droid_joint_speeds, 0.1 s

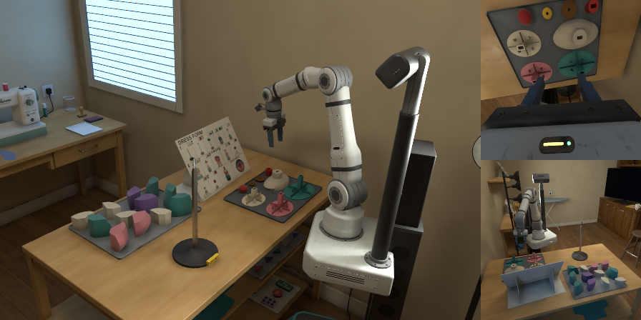R joints 39 14 104 -8 66 -15, 402 -318 268, -12 -7 -99, -35 -93 11, 60. Torso joints 478. Base. Camera 46 1396 977, 26 -87 -42, -95 -30 4

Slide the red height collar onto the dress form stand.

[-0.08, 0.33, -0.15, -0.42, -0.04, 1.29, 0.57, 0.000, 0.000, 0.000, 0.00]
